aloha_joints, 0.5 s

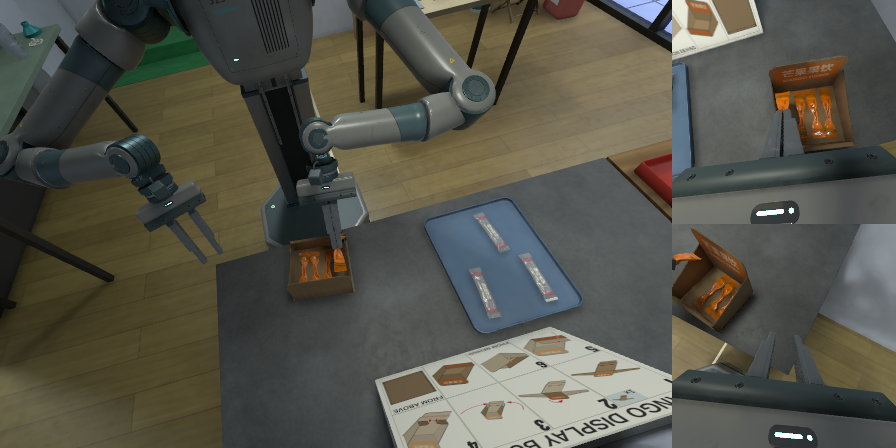R joints 44 58 -57 136 -134 81 49, 531 -247 151, 47 17 -86, 33 -94 0, 30. L joints 63 27 -86 123 -148 93 83, 575 51 113, 54 -6 -84, -13 -99 -1, 2. Torso joints 755. Base. Camera 929 30 763, -53 4 -85, 25 96 -11
[1.093, 0.476, -1.496, 2.147, -2.588, 1.624, 1.448, 0.01, 0.775, 1.015, -0.987, 2.375, -2.334, 1.409, 0.858, 0.23, 0.755, 0.000, 0.000, 0.000]

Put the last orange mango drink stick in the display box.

[1.090, 0.459, -1.499, 2.143, -2.601, 1.624, 1.451, 0.00, 0.774, 1.017, -0.987, 2.374, -2.333, 1.406, 0.856, 0.23, 0.756, 0.000, 0.000, 0.000]
